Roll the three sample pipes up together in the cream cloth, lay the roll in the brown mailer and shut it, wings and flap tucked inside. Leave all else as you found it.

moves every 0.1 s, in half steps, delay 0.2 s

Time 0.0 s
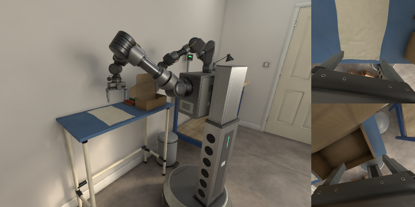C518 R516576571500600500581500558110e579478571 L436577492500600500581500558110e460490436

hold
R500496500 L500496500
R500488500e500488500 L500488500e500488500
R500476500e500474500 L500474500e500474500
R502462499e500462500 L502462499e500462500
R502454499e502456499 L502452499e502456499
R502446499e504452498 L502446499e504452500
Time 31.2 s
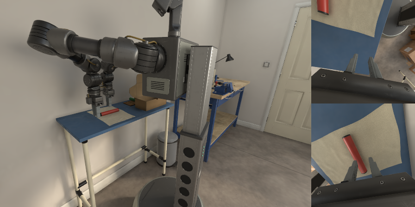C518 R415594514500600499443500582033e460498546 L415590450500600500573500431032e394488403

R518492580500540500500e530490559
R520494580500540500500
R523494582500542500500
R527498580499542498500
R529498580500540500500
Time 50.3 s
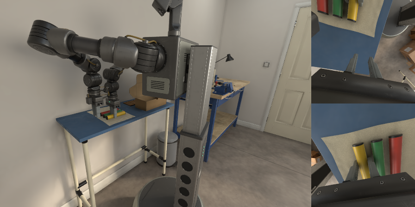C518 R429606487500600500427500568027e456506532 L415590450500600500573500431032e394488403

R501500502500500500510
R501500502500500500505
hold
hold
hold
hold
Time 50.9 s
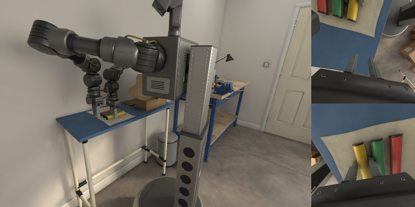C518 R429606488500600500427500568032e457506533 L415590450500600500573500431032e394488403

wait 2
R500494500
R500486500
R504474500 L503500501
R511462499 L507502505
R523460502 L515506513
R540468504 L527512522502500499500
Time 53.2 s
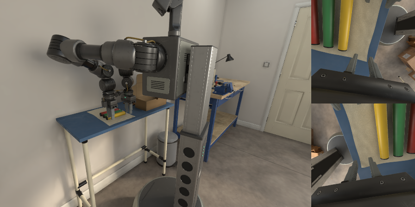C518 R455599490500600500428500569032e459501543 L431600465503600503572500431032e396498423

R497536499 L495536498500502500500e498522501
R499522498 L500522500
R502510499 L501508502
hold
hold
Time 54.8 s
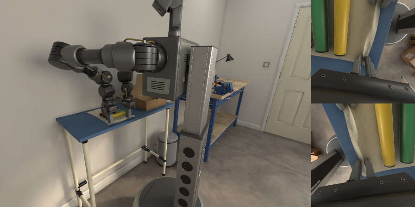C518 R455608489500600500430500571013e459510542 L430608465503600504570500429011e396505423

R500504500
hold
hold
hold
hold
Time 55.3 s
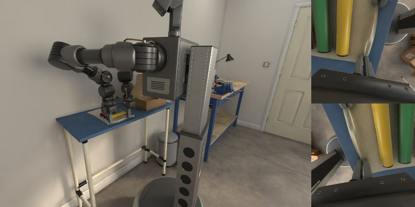C518 R455608489500600500430500571005e459510542 L430608465503600504570500429004e396505422

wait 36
R500500500 L499500498
R499494503 L498494501
R499486503499500498495 L498486501
R499480503 L498482501
R500484500500500500500 L500484500500500500495
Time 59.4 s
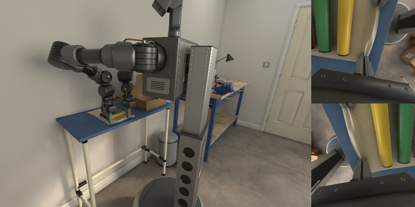C518 R454607489500600500430500571003e459509542 L430607465503600504570500429003e396504422

R500492500
hold
hold
hold
hold
R499492503 L499492503
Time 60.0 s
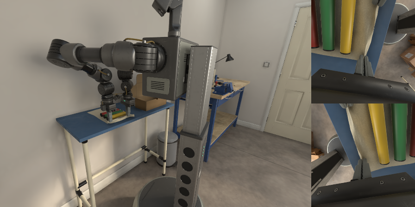C518 R454604489500600500430500571002e459507543 L430604465504600504570500429002e396502422

R494484505e498478501 L495484507
R487472511 L488470513
R484464517 L484464517
R475462526 L475462526
R471470532 L471470530
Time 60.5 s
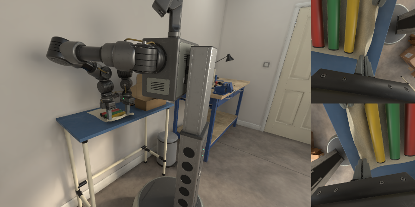C518 R452600491500600500430500571002e459503544 L428600467503600504570500429002e396500422

R465478538 L464478536
R462486537 L463488538e504486518
R464496536 L465496538e506492521
R464504536 L466502535e506498521
R468510534 L469508531
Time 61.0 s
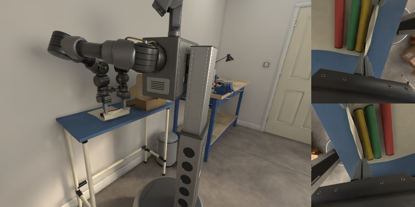C518 R444594500500600500430500571002e462497550 L420594476504600504570500429002e397494424

R469506531 L469508531
R474512529 L473512527
R477514525 L475514526
R479514521 L478514522
R482512518 L482514518
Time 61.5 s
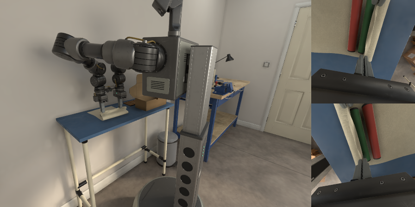C518 R436596508500600500430500571002e463498554 L412596483504600504570500429002e398495429

R487510513 L488510513
R493508508 L493508508
R496504504 L496504504
hold
hold
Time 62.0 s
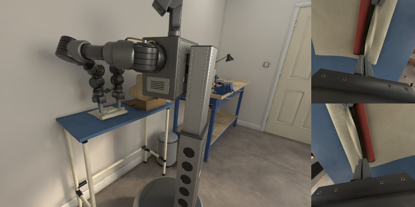C518 R433599511500600500430500571002e464500555 L408599487504600504570500429002e399497432

R502500499
hold
hold
R500500500500500500532 L500500500500500500532
hold
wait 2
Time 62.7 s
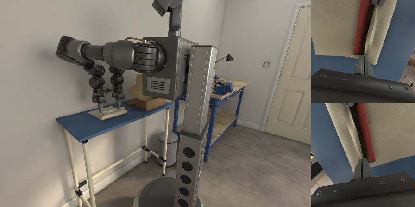C518 R433599511500600500430500571002e464500555 L408599487504600504570500429004e399498433

hold
hold
hold
R499500503 L499500503
R494500505 L495500507
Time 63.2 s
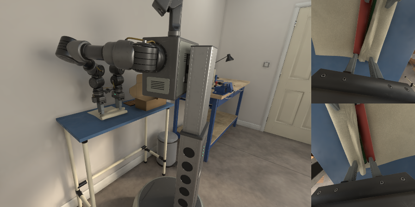C518 R433599511500600500430500571034e464500555 L408599487504600504570500429034e399498433

R485502514 L487500513
R478502522 L478500522
R474502529 L473502527
R474500529 L474500529
R478492522 L479492524
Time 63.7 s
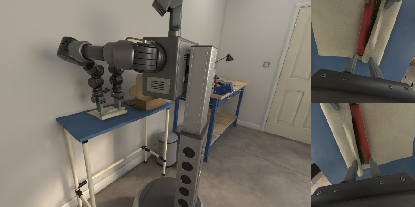C518 R430599514500600500430500571034e464500555 L405599490504600504570500429034e400498435

R487482513 L486484516
R504480496e500478496 L504480496
R522484478e497482495 L521484476e495480480
R537494462 L537494462
R541506457 L539506458
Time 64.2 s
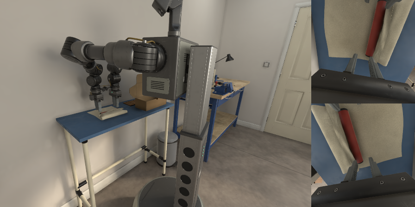C518 R426597519500600500430500571034e464498556 L401597494504600504570500429034e401497438

R533520468 L531520469
R514526484 L516526483
R498522501 L500522500
R490514512 L490514512
R485504519 L485504519
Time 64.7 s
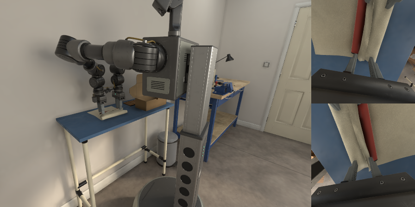C518 R433599510500600500430500571034e463500554 L409599486503600504570501429034e399497432

R481504521 L483502520
R480504523 L479502521
R479504524 L478502522
R479504524 L478502522
R480502523 L479500521
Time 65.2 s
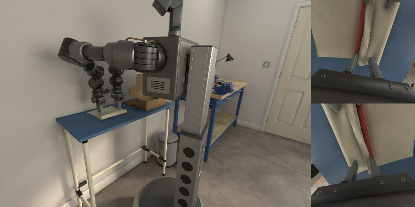C518 R430601514500600500430500571033e464501555 L405601490504600504570500429034e400499435

R483492520 L482492518
R484482517 L485482514
R487474511 L487472511
R494472505 L495472507
L499482503
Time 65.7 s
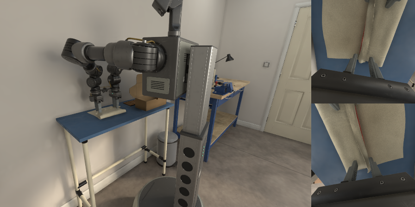C518 R425599520500600500430500571034e464500556 L400599495504600504570500429034e402499439

R500492500
hold
hold
R500512500 L500512500
R498522501 L498522501
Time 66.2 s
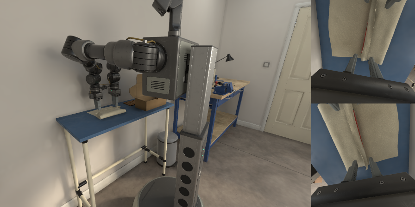C518 R424595520500600500430500571034e464497556 L399595496504600504570500429034e402496439

R494526505 L494526505
R487520511e495508489 L487520511
R483512515 L484510517
R480504519501498502500 L481504521500500500500
R481506521 L481504521
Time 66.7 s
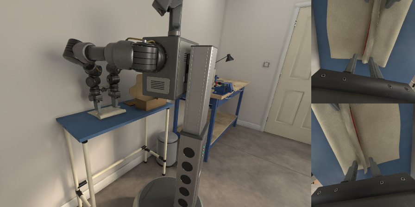C518 R423600521500600500430500571034e464500555 L398600497504600504570500429034e402500441

R479504521 L479504521
R479512521 L479512521
R479516524 L478516522
R474510529 L473506527
R469494531 L467492532
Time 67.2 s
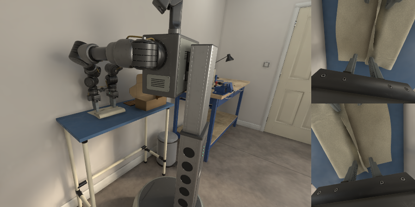C518 R417601526500600500429500571033e463501554 L393601503504600504570500429034e406502448

R471474528 L471472530
R479464521 L479464521
R489474510 L490474512
L497490504
R500500500
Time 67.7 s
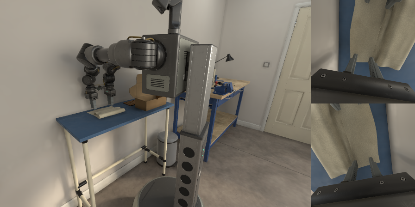C518 R411598533500600500429500571034e462500552 L386598509504600504570500429034e411503456

hold
hold
R494502501500496500500 L496500497500496500497
R486506503500492500500 L490506494500490500497
R475522508502492499500 L481524498498488501500
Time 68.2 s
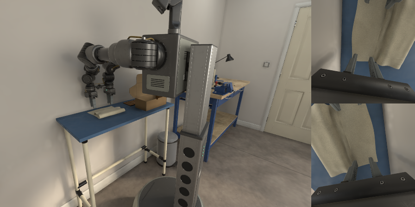C518 R410597534500600500429500571034e462499552 L386597510504600504570500429034e412502457

R467538514502492499500 L474538506498490501500
R472546516 L478546513e536560540
R483542515 L485542514
R495530507500500500500 L496530509
R496516502e499524489 L497514504
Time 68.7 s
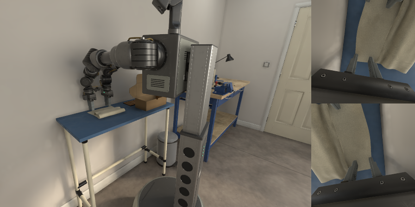C518 R404603536500600501425500566034e459506544 L381603510504600503575500434031e417511462

L499508498
hold
R501504502500500500497
hold
hold
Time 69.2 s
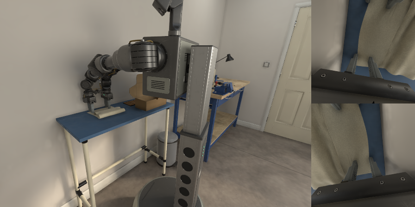C518 R403608537500600501425500566034e459512542 L380608511503600503575500434031e420517465

hold
hold
R500504500500500500490 L500504500500500500490
R500504500500500500490 L500504500500500500490
R500504500500500500490 L500504500500500500490
R500504500499500498490 L499504498500500500490
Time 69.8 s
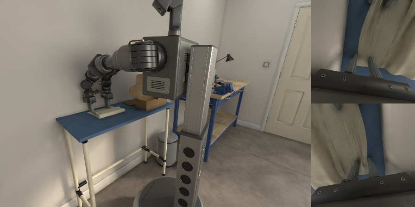C518 R403608537500600500425500566021e459512542 L380608512503600503575500434031e420517465

R500504500499500498490 L499504498500500500490
R500504500500500500494 L500504500500500500490
R501504502500500500494 L500504500500500500494
R501504502500500500495 L500504500499500498494
hold
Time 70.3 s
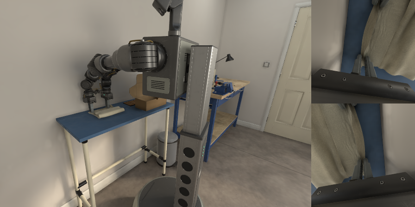C518 R403608537500600500425500566002e459512542 L380608512503600504575500434011e420516465

L499504498500500500500
hold
hold
hold
hold
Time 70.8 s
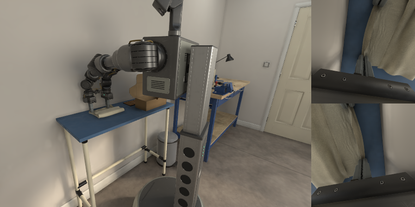C518 R403608537500600500425500566002e459512543 L380608512503600504575500434003e420516465

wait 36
R501500502 L499500498
R501492502 L499492498
R502486499 L499486498
R502482499 L501482497
R504484498 L504484498
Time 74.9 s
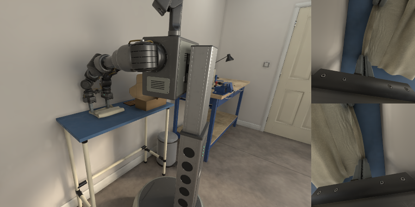C518 R403607537500600500425500566002e459511543 L380607511503600503575500434002e419516464

hold
hold
hold
hold
R500500500
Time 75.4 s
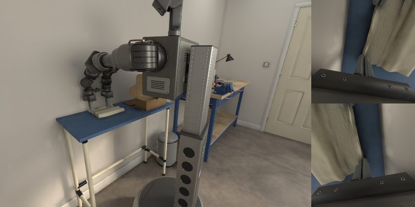C518 R404604537500600500425500566002e460509544 L381604511503600503575500434002e418513463

R502494499 L501496497
R503488496 L503488496
R508476494 L507478492
R516466487 L515466486
R523462479 L525462479
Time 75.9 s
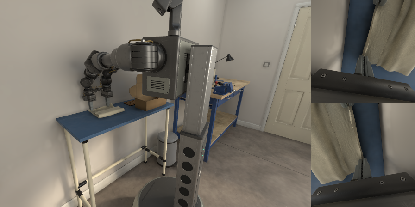C518 R404603537500600500425500566002e460508545 L381603511503600503575500434002e417511462

R531466473 L533464472
R536472469 L538472468
R539482467 L538482465
R539492467 L538492465
R538500465 L538498465
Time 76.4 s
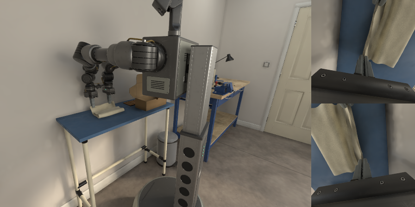C518 R410595531500600500425500566002e462500552 L387595505503600504575500434002e407501450

R538506468 L538504468
R535508471 L536508469
R529510474 L531512473
R528512475 L528514475
R525514479 L527514478
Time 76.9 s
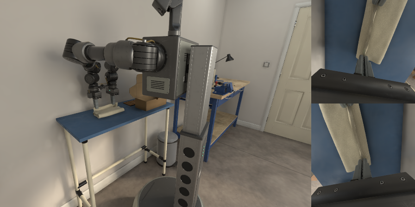C518 R420595523500600500425500566002e464500556 L397595497503600504575500434002e401499439

R522514482e497504499 L521512480
R517514485 L517512485
R513510489 L513510489
R508508494 L508508494
hold
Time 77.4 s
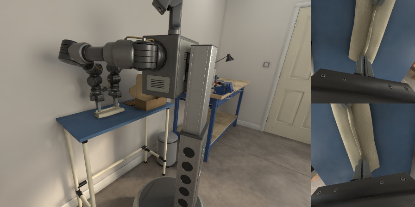C518 R426598518500600500425500566002e464502556 L403598492503600504575500434002e399501435

hold
hold
R500500500500500500532 L502500499500500500532
hold
hold
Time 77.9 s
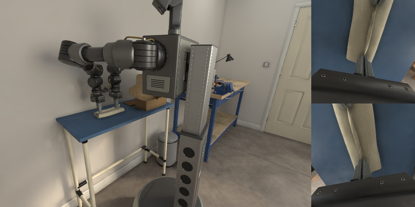C518 R427599517500600500425500566002e464503556 L404599491503600503575500434002e399502434

hold
hold
hold
R502500499
R505500497 L503502496
R510502493 L509504491
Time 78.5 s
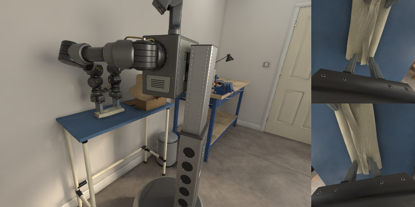C518 R426599517500600500425500566034e464503556 L404599491503600503575500434034e399502434

R517506485 L519506484
R525506479 L523504479
R528504475 L526502476
R526502476 L529502477
R528504475 L529504477
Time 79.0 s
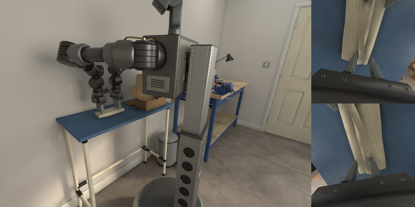C518 R430600514500600500425500566034e464504556 L407600488503600503575500434034e398503432

R525496479 L525498479
R521484483 L519484484
R513474489 L513474489
R506470495 L508470494
R504478498 L503478496
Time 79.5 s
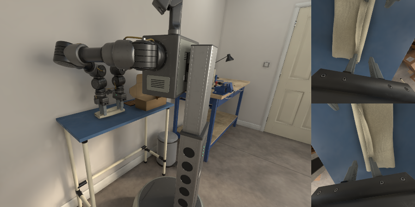C518 R436599509500600500425500566034e464504556 L413599482503600504575500434034e397502428

R502490499 L502490499
hold
hold
hold
R487500511e500490500 L487500513
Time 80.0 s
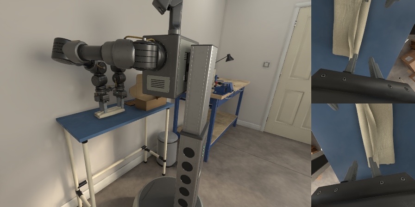C518 R437595508500600500425500566034e464501556 L414595482503600503575500434034e397500427

R474504524e500484496 L474504524
R468512530e499488498 L466514530
R469520527500498500500e498502496 L469520527
R486526512e497514495 L486524512
R504524496e498520496 L504524496
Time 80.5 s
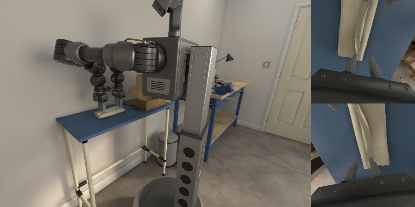C518 R433596512500600500425500566034e464499556 L410596486503600503575500434034e398501429

R517508485 L515510486
R523504479 L523504479
R523500479 L525498479
R525502479 L526500480
R524504481 L521504480
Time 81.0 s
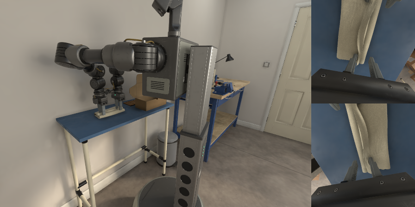C518 R433600511500600500424500566034e464502555 L411600485503600503575500434034e398504429

R524506481 L521506480
R523512479 L523512479
R523516479 L523514479
R521502483 L521502483
R513486491 L513484489
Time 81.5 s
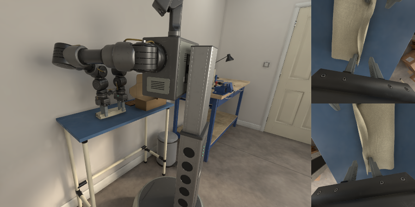C518 R439601506499600501425499566034e463503554 L416601480503600504575501434034e397505426

R504470498 L504468498
R498458501 L499458503
R500470500 L501468502
R500486500
hold
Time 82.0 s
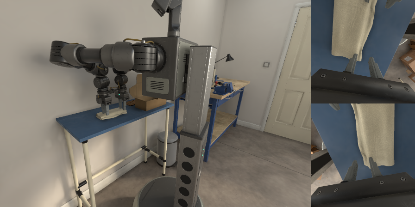C518 R442596504500600500424500566034e463500554 L419596478503600504575500434034e396502424

hold
L498502501
hold
hold
R503500501
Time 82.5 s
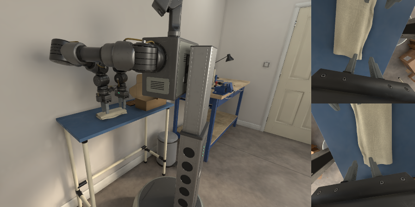C518 R442594504500600500424500566034e463499554 L419594478503600503575500434034e396501424

hold
R500500500
hold
hold
R499500507502502499540 L495498503502500499540
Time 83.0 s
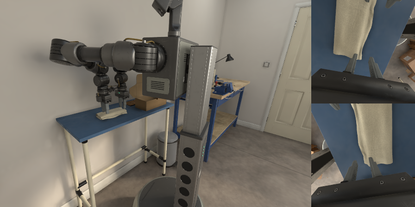C518 R442594504500600500424500566034e463499554 L419594478503600503575500434034e396501424

R496500518502502499540 L484500508504502498540
R491500531504502498540 L472500516503502496540
R488500542504502496540 L463500521503502496540e500494500
R487500549504504496540 L458500523504504496540
R486500547504504496540e506486513 L458500523505504497540
